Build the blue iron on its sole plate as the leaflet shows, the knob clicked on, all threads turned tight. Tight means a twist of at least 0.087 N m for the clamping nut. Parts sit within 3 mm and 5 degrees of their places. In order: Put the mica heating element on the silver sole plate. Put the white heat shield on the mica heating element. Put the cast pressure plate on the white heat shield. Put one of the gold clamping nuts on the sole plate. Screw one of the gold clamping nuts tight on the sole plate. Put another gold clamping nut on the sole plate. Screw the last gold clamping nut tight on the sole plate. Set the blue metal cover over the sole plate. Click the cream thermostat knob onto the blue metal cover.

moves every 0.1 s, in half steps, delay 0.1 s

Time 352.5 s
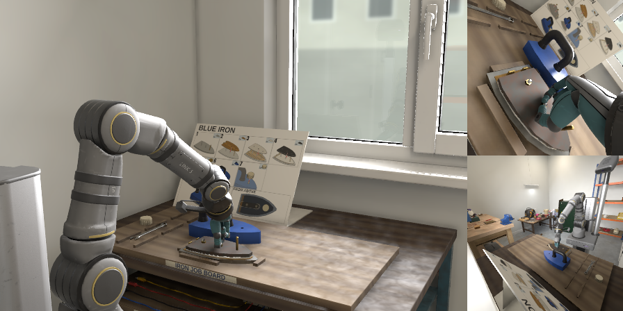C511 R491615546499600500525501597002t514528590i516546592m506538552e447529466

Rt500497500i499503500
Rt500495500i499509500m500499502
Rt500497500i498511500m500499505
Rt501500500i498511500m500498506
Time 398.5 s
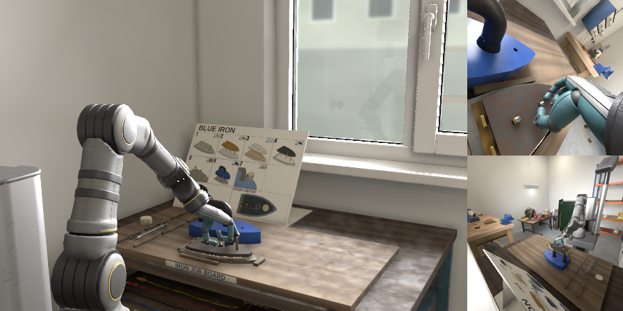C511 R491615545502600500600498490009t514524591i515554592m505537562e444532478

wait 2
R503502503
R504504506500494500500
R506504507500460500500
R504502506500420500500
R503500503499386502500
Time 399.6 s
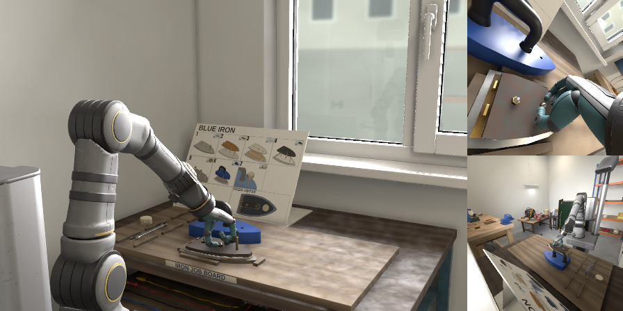C511 R491615546501600499582500557008t514525591i515554591m505537562e443529467

R503500503501426498500
R504500502501432498500
R504500502501432498500
R504500502501434498500
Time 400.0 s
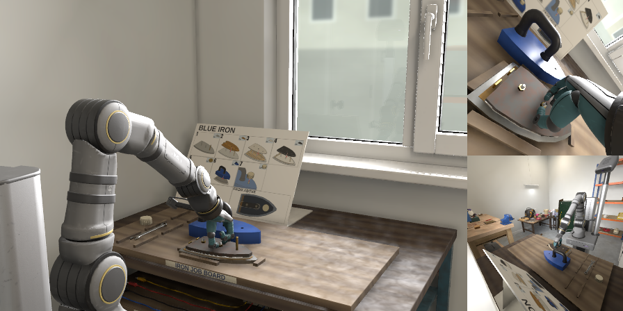C511 R491615546501600500554500584008t514525591i515554591m505537562e444529465

R503500503500432500500t501499500
R502500505500446500500
R500500506502464501500
Rt500500499
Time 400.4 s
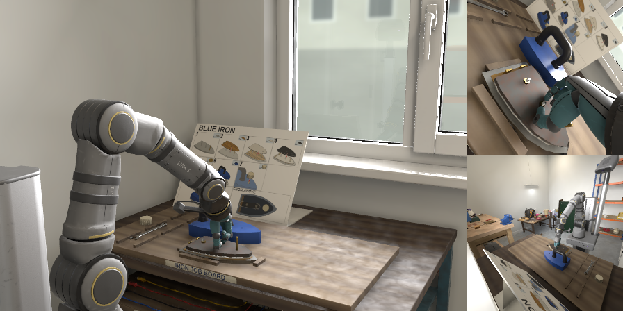C511 R492615546502600500525500597009t515524591i515554591m505537562e447529466

Ri499501501
Rt499500500
hold
hold
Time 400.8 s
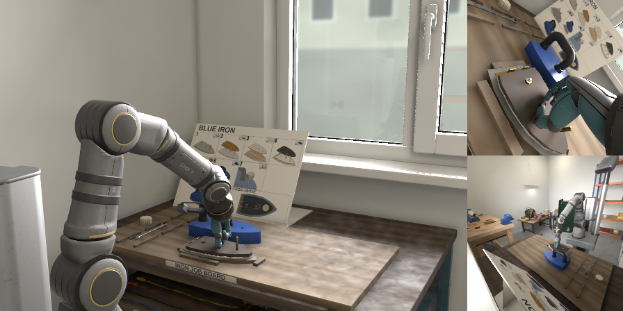C511 R491615547501600501520499598009t514524590i515554592m505537562e447529466

R498500499t500501500i500499500
Rt500505500i500495500
hold
Ri501495500
R500500500t500497500i501495500
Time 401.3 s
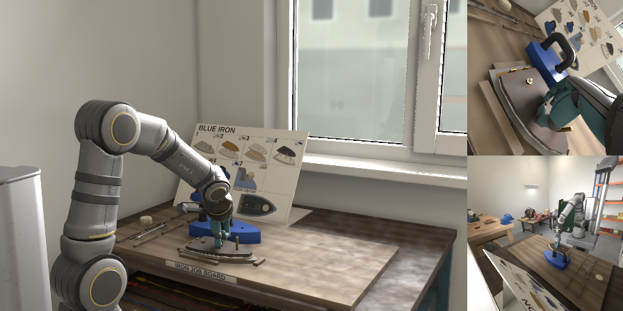C511 R491615546501600501520499598003t514528591i515550592m505537562e447529466

Ri500495500
Ri500495500
Rt501505498i501495497m500500499
R501500498500508500500t501513494i502490492m500500497
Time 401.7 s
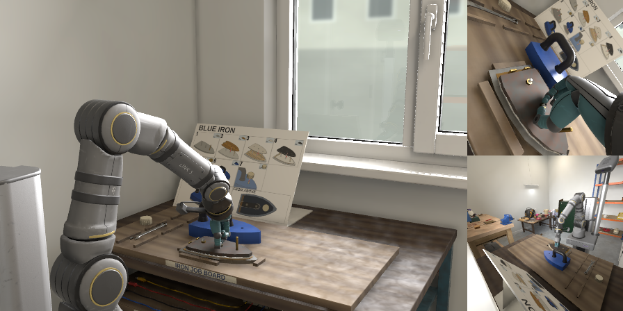C511 R491615547501600501520499598003t514526590i516546592m505537562e447529466

R501500498500516500500t502517491i503486488
R501500498500522500500i503486489m500500497
R500500500500524500500t502517491i503484488m500500497
R501500498500526500500
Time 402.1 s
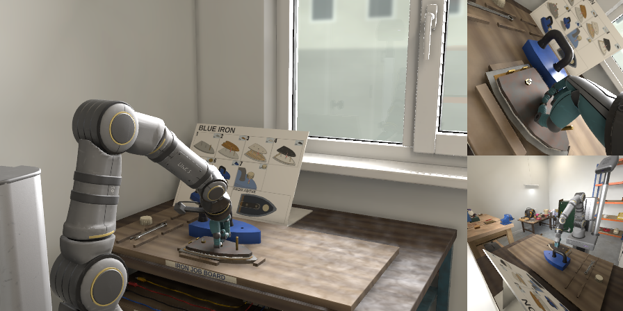C511 R491615547501600500529499596001t514528590i516546592m505537558e446529465

R503500499500526500500m500500497
hold
hold
Rm500500498
